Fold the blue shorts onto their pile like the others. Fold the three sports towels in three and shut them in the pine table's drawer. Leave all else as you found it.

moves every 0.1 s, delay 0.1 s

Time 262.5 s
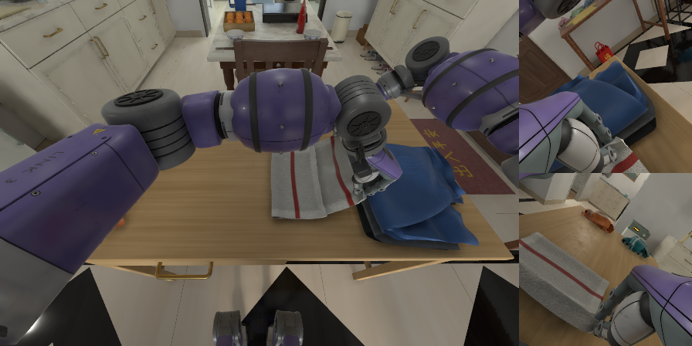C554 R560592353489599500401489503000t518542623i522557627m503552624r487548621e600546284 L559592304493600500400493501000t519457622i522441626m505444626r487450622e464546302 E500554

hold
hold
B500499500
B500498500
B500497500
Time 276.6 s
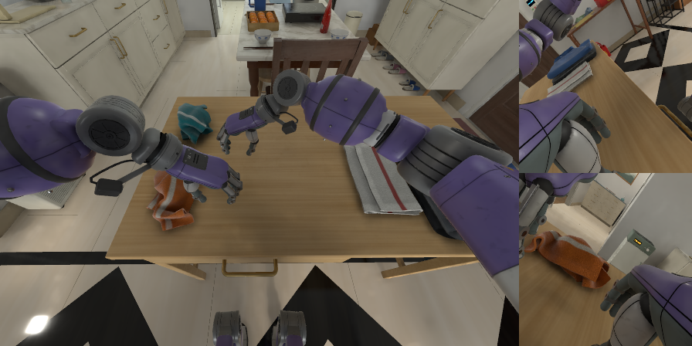C554 R485598340484599500401484503047t515516624i521577626m504578625r487578621e574558295 L476593299500600501400500499046t515484625i521423625m504422625r487422622e387543265 E500554

R474502484501498510500e495512496 L467503494499498500500
R473502484501498510500 L467504493
R476502486500498509500 L473504495500498501500
R483502490500499506500 L481504496
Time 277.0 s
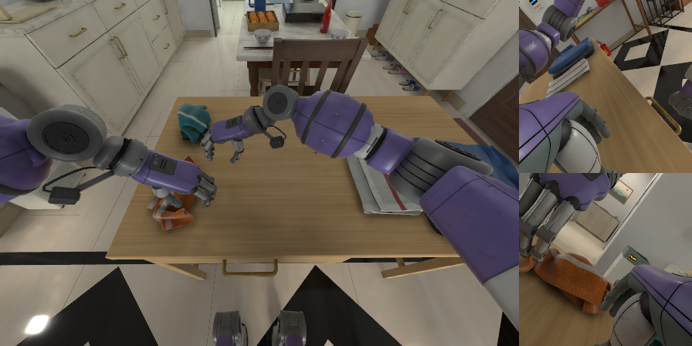C554 R474599333471596500404471500047t515516624i521577626m504578625r487578621e571563294 L462594296500600500400500497046t515484625i521423625m504422625r487422622e381539253 E500554

R492501496500500503500 L491502499
hold
L500500500
hold
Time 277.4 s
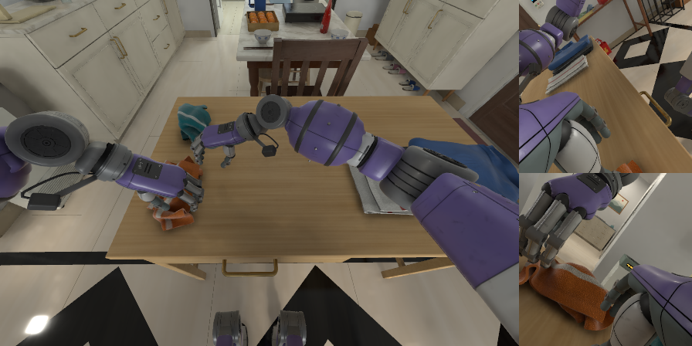C554 R469599330466594500406466500047t515516624i521577626m504578625r487578621e570565293 L457595295500600500400500496046t515484625i521423625m504422625r487422622e379538248 E500554

R500500500t500499500i500502500m500502500r500502500
R497501500500499502500 L500501500500498500500
R493502501500499505500t500498500i500502500m500502500r500502500 L500502500500497500500
R488503501500500507500t500497500i500503500m500503500r500503500 L499504499500495499500
R486502501500500509500i500502500m500502500r500502500 L499505499500493499500
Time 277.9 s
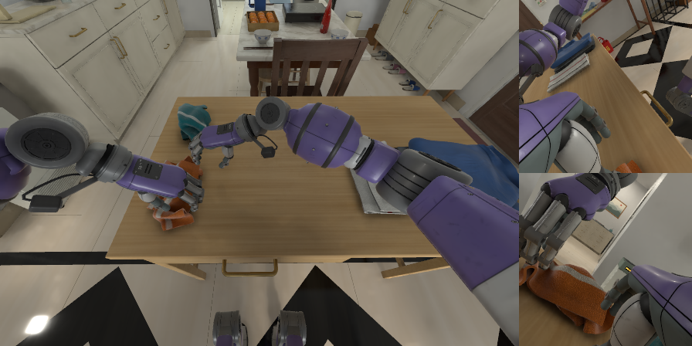C554 R467599331462592499408462499050t515515624i521579626m504580625r487580621e568567293 L457595295500600500400500493046t515484625i521423625m504422625r487422622e379538248 E500554

R485503501500500510500t500495500i500504500m500504500r500504500 L499506499500492500500
R486504501500500510500t500498500i500502500m500502500r500502500 L499507499500493500500
R487504501500500510500t500495500i500505500m500505500r500505500 L499508499500493500500
R488504500500500510500t500498500i500502500m500502500r500502500 L499509499500492500500
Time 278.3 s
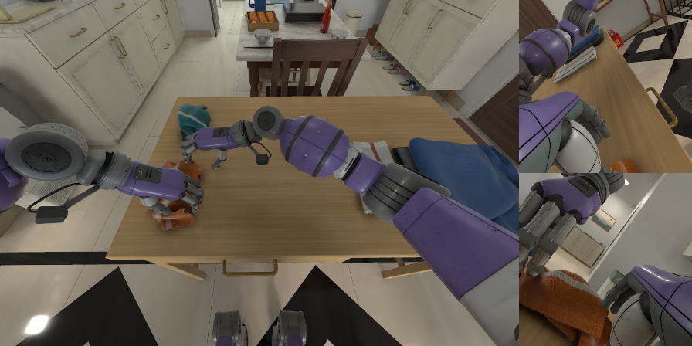C554 R460600331449586499414449499057t515511624i521583626m504583625r487584621e564573290 L457598295500600500402500482046t515484625i521423625m504422625r487422622e378537245 E500554

R488504500500500510500t500494500i500506500m500506500r500506500 L499510499500493500500
R489505500500500509500t500497500i500502500m500502500r500502500 L499511500500493500500
R490505500500500508500t500493500i500507500m500507500r500507500 L499512501500493501500
R490505500500500507500t500497500i500502500m500502500r500502500 L499513500500494501500
